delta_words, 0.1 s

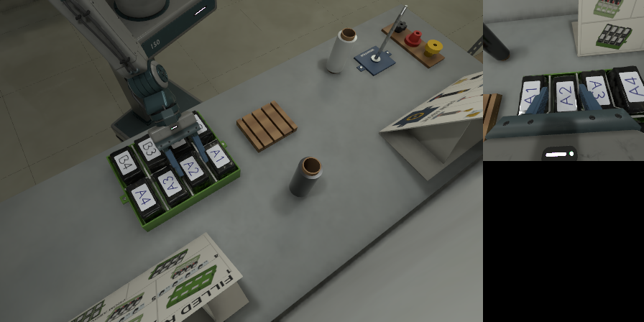R -108 652 316, 39 71 -58, -83 0 -56, 60. Camera 741, 2 89 45, 100 -3 0

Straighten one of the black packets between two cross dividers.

R left 1 down 6 near 1 tipaway 0
